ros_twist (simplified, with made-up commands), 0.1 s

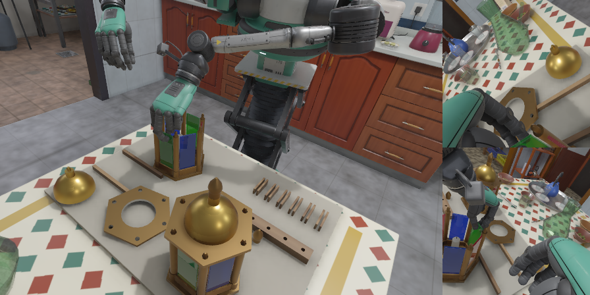R 453 -311 246, -2 27 -96, 89 44 10, 41, tips 15 19 125, 22 77 127, 4 73 126, -12 66 120, -27 71 109. L 567 -120 141, 4 -1 -100, -99 12 -4, 0, tips 15 -40 124, 24 -53 125, 6 -54 125, -10 -43 56, -22 -42 51. Base. Camera 1015 194 515, -75 -28 -60, -41 91 10

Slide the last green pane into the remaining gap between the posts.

right_twist: {linear: {x: 0.000, y: 0.000, z: 0.000}, angular: {x: 0.00, y: 0.00, z: 0.00}}
right_gripper: {position: 0.093}
right_thumb: {thumb_x: -0.001, thumb_y: -0.075, thumb_z: -0.015}
right_index: {index_x: 0.006, index_y: 0.062, index_z: -0.011}
right_middle: {middle_x: 0.006, middle_y: 0.093, middle_z: -0.008}
right_ring: {ring_x: 0.006, ring_y: -0.047, ring_z: -0.178}
right_little: {little_x: 0.019, little_y: -0.103, little_z: -0.170}
left_twist: {linear: {x: 0.000, y: 0.000, z: 0.000}, angular: {x: 0.00, y: 0.00, z: 0.00}}
left_gripper: {position: 0.000}
left_thumb: {thumb_x: 0.000, thumb_y: 0.000, thumb_z: 0.000}
left_index: {index_x: 0.000, index_y: 0.000, index_z: 0.000}
left_middle: {middle_x: 0.000, middle_y: 0.000, middle_z: 0.000}
left_ring: {ring_x: 0.000, ring_y: 0.000, ring_z: 0.000}
left_little: {little_x: 0.000, little_y: 0.000, little_z: 0.000}
cmd_vel: {linear: {x: 0.000, y: 0.000}, angular: {z: 0.00}}
